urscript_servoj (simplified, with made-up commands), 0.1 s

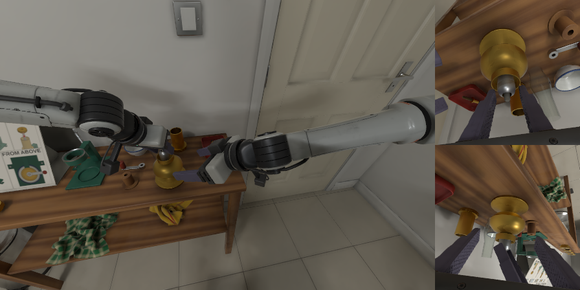R joints 104 33 -115 119 -140 28 -114, 486 55 134, 46 67 -58, -82 57 0, 100. L joints -54 144 50 115 74 -49 74, 550 147 137, 56 -11 -82, 19 98 0, 42. Torso joints 284. Camera 155 -5 482, 76 -5 -65, -6 -100 0
right: servoj([1.8215, 0.5824, -2.0030, 2.0851, -2.4445, 0.4945, -1.9931])
right: rq_move(56)
left: servoj([-0.9394, 2.5082, 0.8758, 2.0064, 1.2858, -0.8494, 1.2964])
left: rq_move(171)
set_torso([0.284])

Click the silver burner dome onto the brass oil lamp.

right: servoj([1.8207, 0.5826, -2.0028, 2.0851, -2.4453, 0.4946, -1.9929])
left: servoj([-0.9520, 2.5099, 0.8678, 2.0115, 1.2598, -0.8420, 1.3173])
